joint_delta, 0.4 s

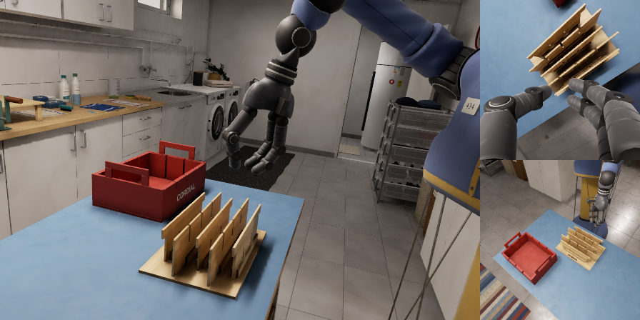R joints 120 8 -113 104 -69 10 -22, 746 94 1119, 25 -5 -97, -87 -44 -20, 25, tips 0 -25 176, 15 23 178, -15 23 178. Torso joints 740. Camera 847 785 1330, -12 -95 -29, -99 10 10

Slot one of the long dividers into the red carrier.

R470518490431483558582501t500500500i500500500m500500500
